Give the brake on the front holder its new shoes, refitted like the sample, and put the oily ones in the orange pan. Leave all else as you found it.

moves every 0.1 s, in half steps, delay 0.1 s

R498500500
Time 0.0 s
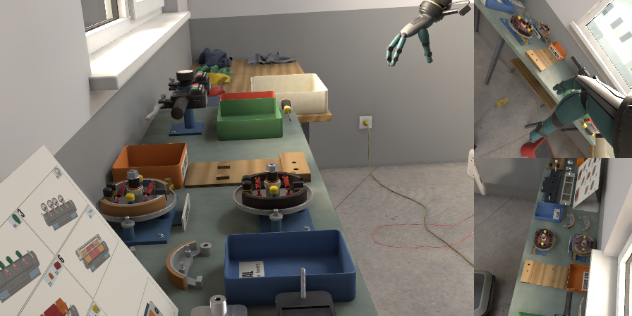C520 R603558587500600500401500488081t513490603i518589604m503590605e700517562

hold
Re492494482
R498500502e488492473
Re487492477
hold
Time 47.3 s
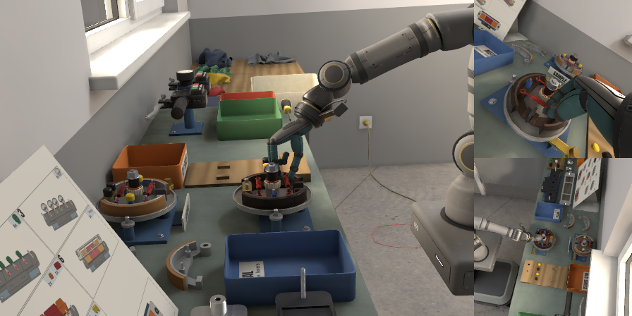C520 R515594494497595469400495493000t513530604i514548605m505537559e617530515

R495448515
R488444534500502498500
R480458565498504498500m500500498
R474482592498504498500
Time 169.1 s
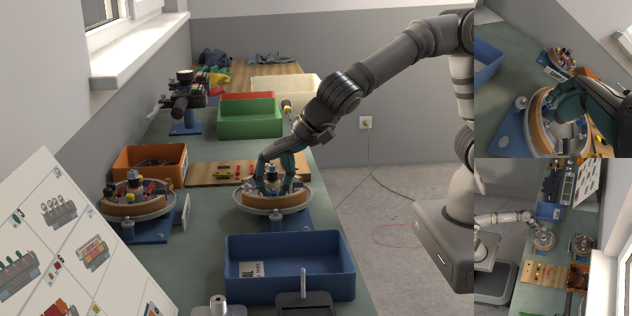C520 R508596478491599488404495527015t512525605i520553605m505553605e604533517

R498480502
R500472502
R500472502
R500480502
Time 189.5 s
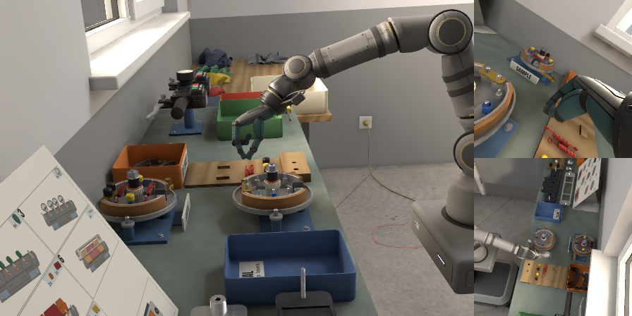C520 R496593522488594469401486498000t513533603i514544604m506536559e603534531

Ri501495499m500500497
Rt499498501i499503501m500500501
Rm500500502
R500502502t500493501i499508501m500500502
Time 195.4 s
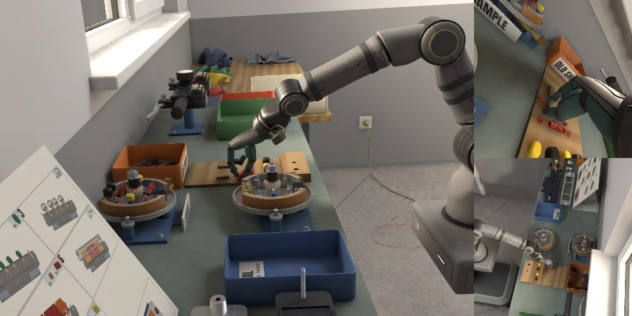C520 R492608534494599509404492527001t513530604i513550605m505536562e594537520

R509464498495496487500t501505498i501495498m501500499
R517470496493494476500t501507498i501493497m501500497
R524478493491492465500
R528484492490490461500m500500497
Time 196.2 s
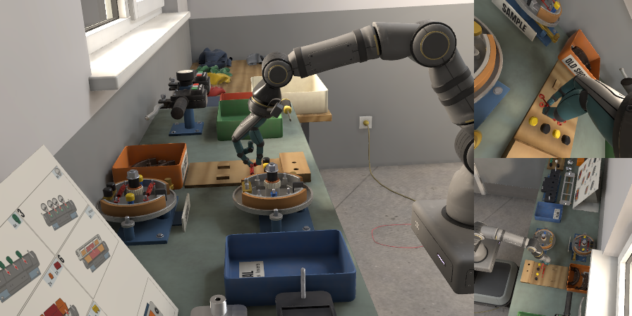C520 R501600532528596502405527517000t513530604i513549605m505537557e592538524

R531496490493490458500
R531498488493490458500
R531502488495490456500
R531502490495490456500
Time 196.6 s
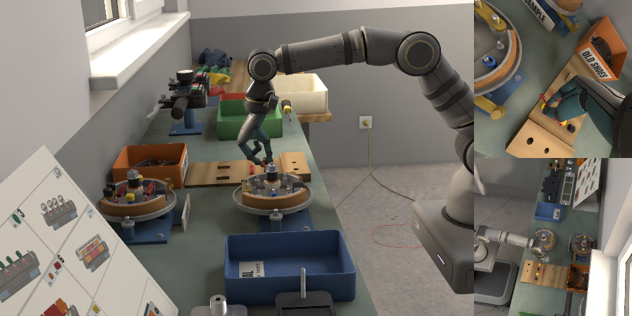C520 R507599530551586500414551510000t513530604i513549605m506537555e585543525

R531504490497490456500
R531506490497488456500
R531508488497490456500
R529510490498490461500
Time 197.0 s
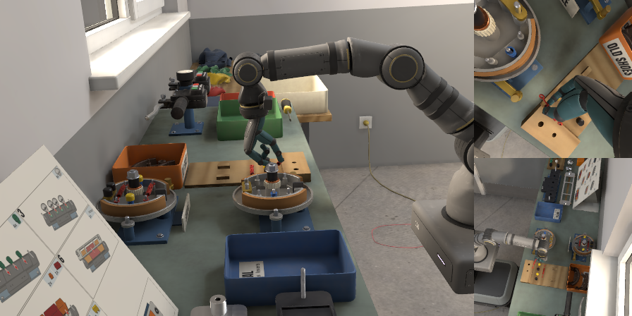C520 R513600528572570503430572504000t513530604i513549605m506537555e577549525

R524512491499492467500
R517514496499494475500
R513514497500496484500
hold
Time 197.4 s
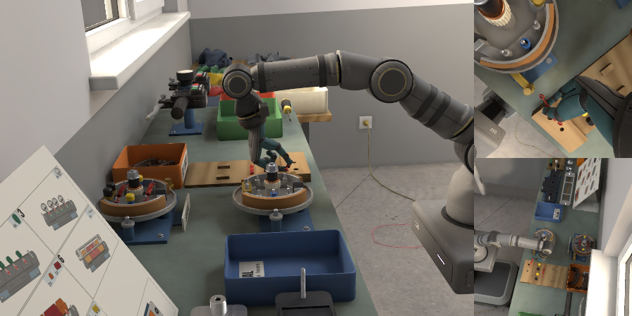C520 R518601527583555506445584500000t513530604i513549605m506537555e571556524

R504504499
R502502500500500498500
hold
hold
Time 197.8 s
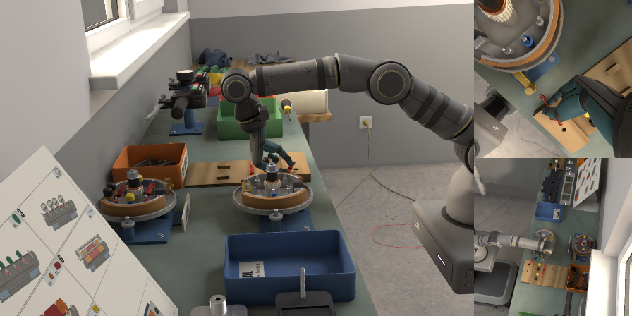C520 R518603526585553507447585500000t513530604i513549605m506537555e571557524

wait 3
R500500500502496500500
R500502500507488497500
R500504498511482496500
R500506498513478495500
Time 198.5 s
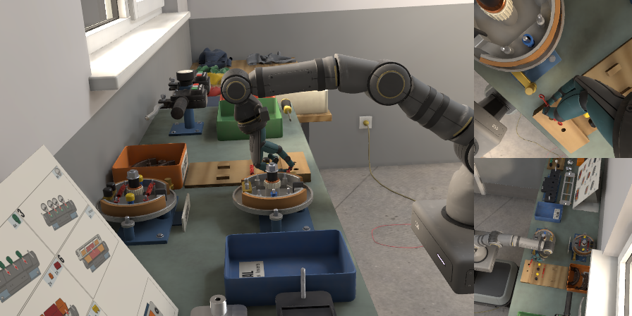C520 R518603527585552510448585500000t513530604i513549605m506537555e570557524

R502508498515478497500
R502508498515476495500
R502508498513480497500
R500508498
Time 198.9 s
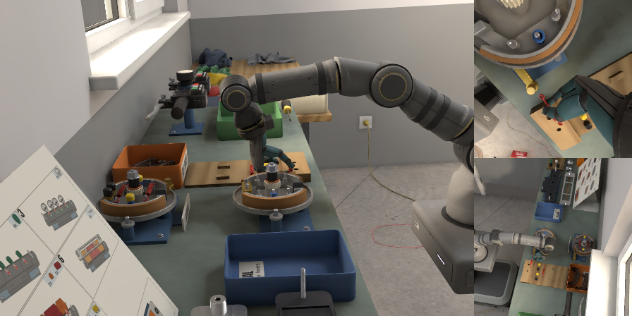C520 R519604527584548525450586501000t513530604i513549605m506537555e570557520

R500508500
R500506502
R500504502
hold
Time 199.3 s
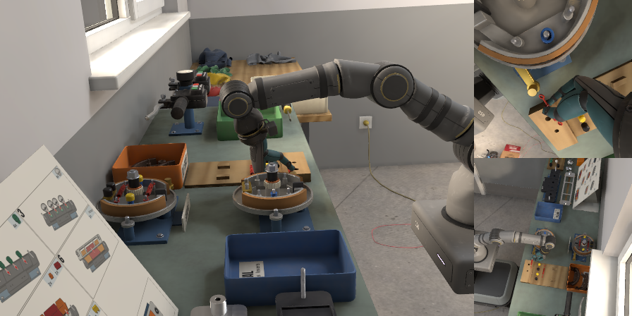C520 R519605527583547531450587501000t513530604i513549605m506537555e570557519

R500502500
hold
hold
Rt500504499i500498499
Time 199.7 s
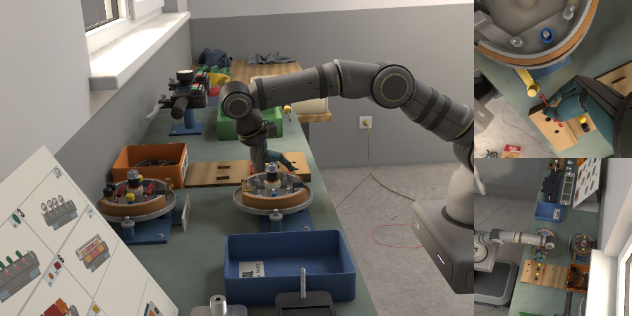C520 R519606526583547531450587501000t513530604i513548605m506537555e570557519

Rt499500500i500501500
Rt500499500
Rt500498500i500502500
Rt500498500i500502500
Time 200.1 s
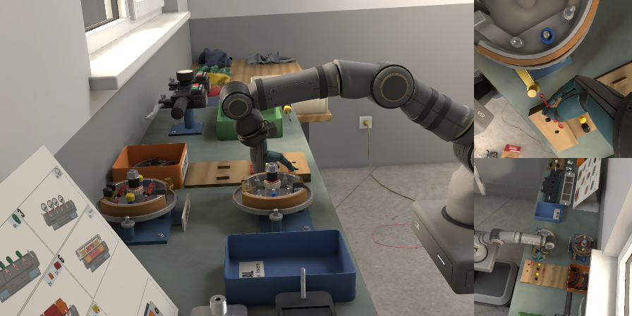C520 R519606526583547531450587501002t513529605i513550605m506537555e570557519

Rt500498500i500502500
hold
Rt500498500
R494494499
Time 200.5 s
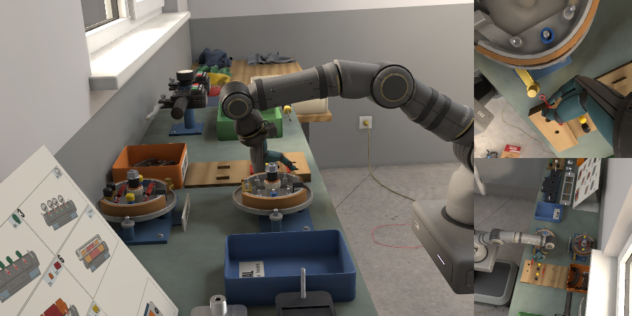C520 R519606526583547531450587501005t513527605i513552605m506537555e570557519

R483488492
R479482493497502505500m500500501
R488480499490504516500i499501500m500500502
R498480510484506527500
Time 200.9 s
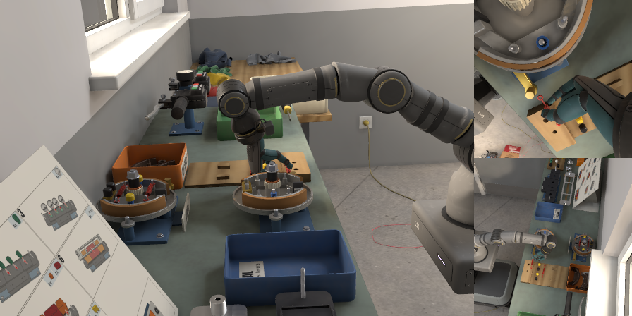C520 R516604525582547531450587501007t513525605i513552605m506537555e568560519

R507480514478506534500t500499500i499502501m500498504
R509482516478508536500
R509484516477508538500i500501500m500499503
R509486516477510538500m500500502
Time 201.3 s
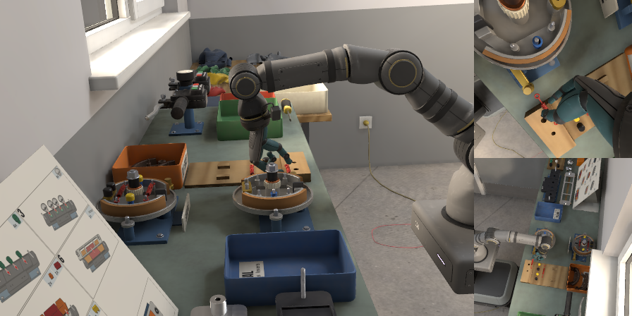C520 R516602527573564522435576494007t513525605i513554606m506535559e576550523

R509488516477508540500
R509488516477508540500m500501501
R509490516477508540500m500501501
R509490516477508540500
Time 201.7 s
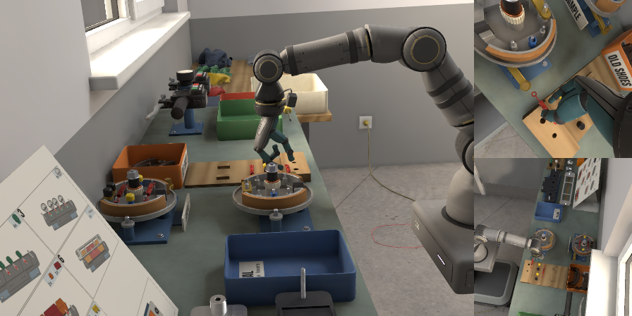C520 R517600529557582508419557488008t513525604i513554605m506535560e589540526

R509492516479508538500m500501501
R509492516479508538500
R509494516479508538500m500501501
R511494517477508540500
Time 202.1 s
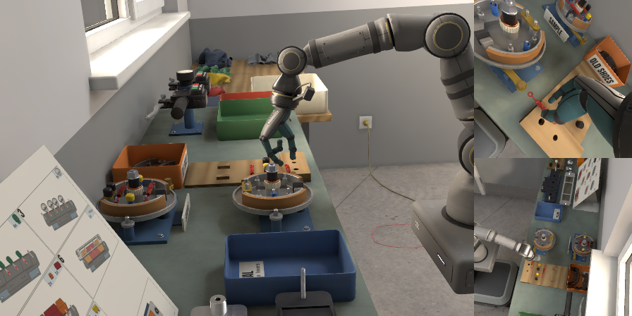C520 R518599531536593494407535486008t513525604i513554605m506536561e601534526

R511494517479508540500
R509496516479510540500
R509498516479510538500
R509500516480508535500
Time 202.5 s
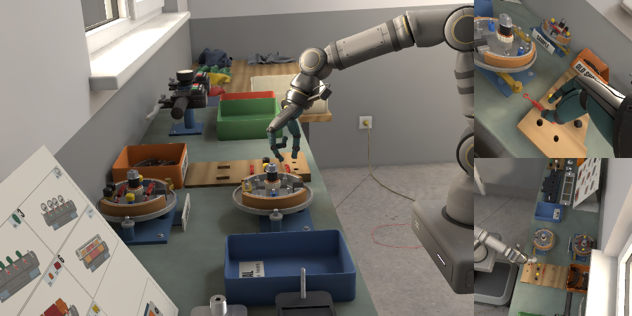C520 R519598533512597480401510488009t513525604i513554605m506537562e611531525

R507500516485506530500
R504502511489504522500
R503502507493504515500
R502504502494502509500
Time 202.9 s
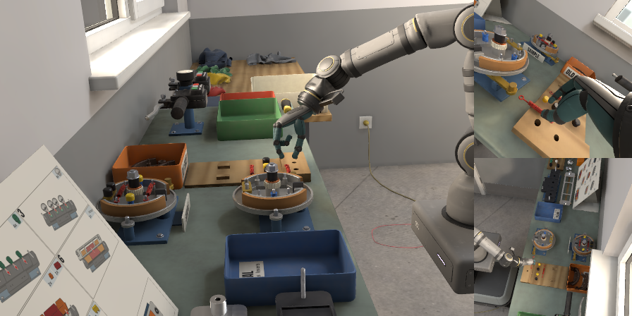C520 R520598536493595471401490492009t513525604i513554605m506537562e615530523

hold
hold
hold
hold
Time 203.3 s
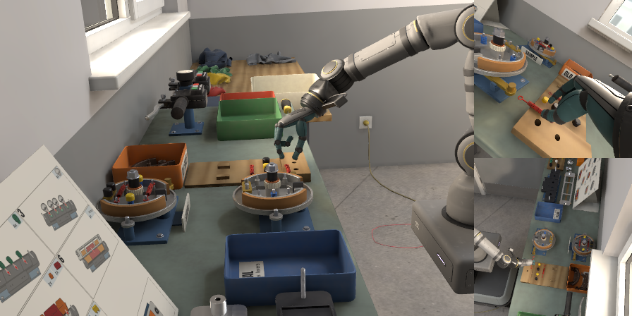C520 R520599536489594468401486493009t513525604i513554605m506537562e616530523

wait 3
R498514502500498500500
R496530501500496500500
R496536501
R496530501
R498518502500498500500
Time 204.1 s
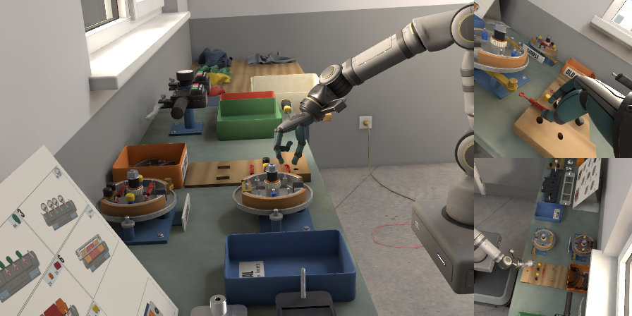C520 R520603536489594468401486492009t513525604i513554605m506537562e614531525

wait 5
R498502500
hold
hold
Rt500503500i500498500
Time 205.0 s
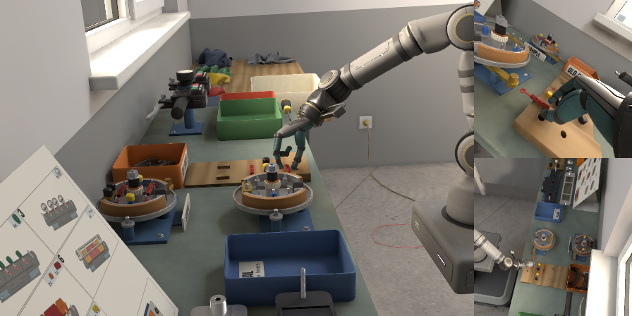C520 R519605536489594468401486491009t513525604i513554605m506537562e613531526

Rt500505500i500496500
hold
R498502502t500505500i501496500
Rt500503499i500498500
Rt500507497i501496498m500500498
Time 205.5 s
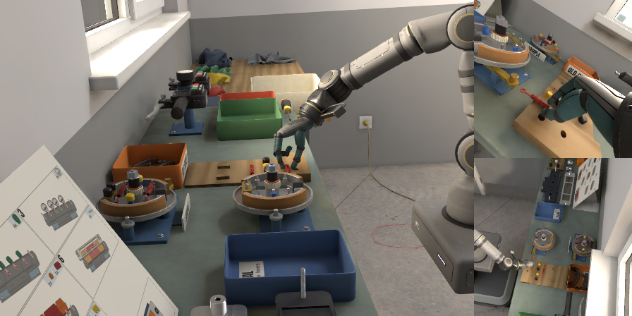C520 R519605536489594468401486491005t513527605i513551605m506537562e613531525

R498500500i501496498m500500497
R498488500t500507498
R495470497m500500497
R489448485500502500500i500499500
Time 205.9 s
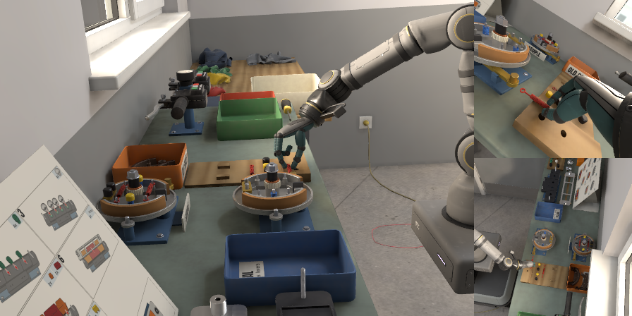C520 R520605536490594468401486491003t513527604i514547604m506537560e613531525

R483436466t500502500i500499500m500500497
R472426441500504500500t500501500i500499500
R464424422500504500500
R457428409500506500500t500502499i500498499
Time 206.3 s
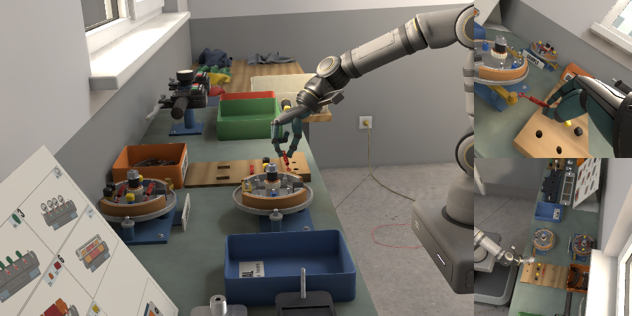C520 R516593529489594468401486492002t513529604i514549605m506537556e617530522

R454436400500506500500m500500501
R451448395500506502500
R450462391500506502500t500502500i500498500
R451492395500506502500
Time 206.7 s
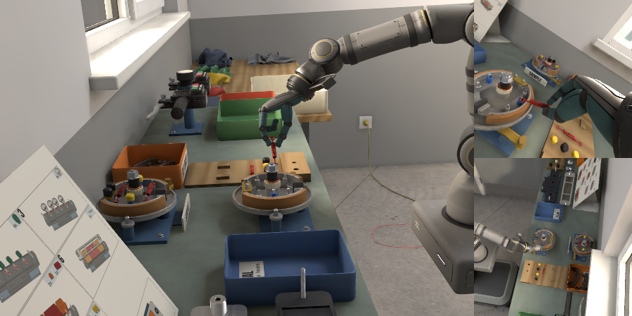C520 R509583514488594469401486495001t513529604i514549604m506537557e616530520

R455520404498506502500
R468542430498506502500i500497499
R480552459t500503499
R492546482500502500500
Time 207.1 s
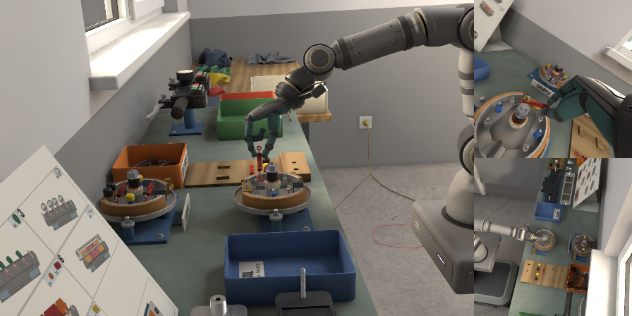C520 R502585497487594469401486499001t513529604i513549605m506537557e611531520

R495534495
R498518500
hold
hold
